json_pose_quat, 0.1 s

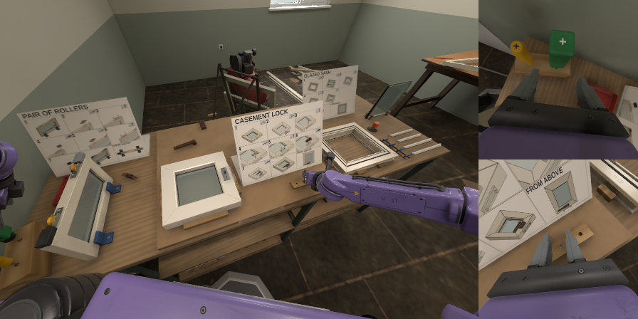R 567 -232 931, 70 3 -71, 4 -100 0, 29. L 211 706 1054, -36 43 -83, 77 63 -1, 74. Base. Head 8 49. Camera 127 11 1497, 65 9 -76, 14 -99 0
{"right": {"position": [0.567, -0.232, 0.931], "rotation": [0.008, -0.924, -0.017, -0.381], "gripper": 0.029}, "left": {"position": [0.211, 0.706, 1.054], "rotation": [0.265, -0.410, -0.864, -0.122], "gripper": 0.074}, "base": [0.000, 0.000, 0.000], "head": [0.139, 0.859]}

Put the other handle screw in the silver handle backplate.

{"right": {"position": [0.567, -0.232, 0.930]}, "head": [0.141, 0.859]}
